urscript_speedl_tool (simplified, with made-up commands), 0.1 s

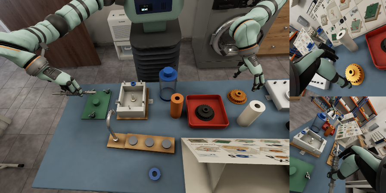R -289 389 328, 0 100 0, 93 0 -37, 31, tips 13 10 105, 12 69 105, 5 38 53. L 357 500 415, 0 100 0, -54 0 84, 75, tips 13 5 105, 18 -83 105, 3 -83 105. Base. Camera 601, -8 80 60, 99 10 0

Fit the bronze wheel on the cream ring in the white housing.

right: speedl(in_tool([0.000, 0.000, 0.000, 0.00, 0.00, 0.00]), a=5)
right: rq_move(204)
right: set_thumb([0.000, 0.000, 0.000])
right: set_index([0.000, 0.000, 0.000])
right: set_middle([0.000, 0.000, 0.000])
left: speedl(in_tool([0.002, 0.000, 0.005, 0.00, 0.00, 0.00]), a=5)
left: rq_move(18)
left: set_thumb([0.000, 0.000, 0.000])
left: set_index([0.000, 0.000, 0.000])
left: set_middle([0.000, 0.000, 0.000])
set_base([0.000, 0.000, 0.00])
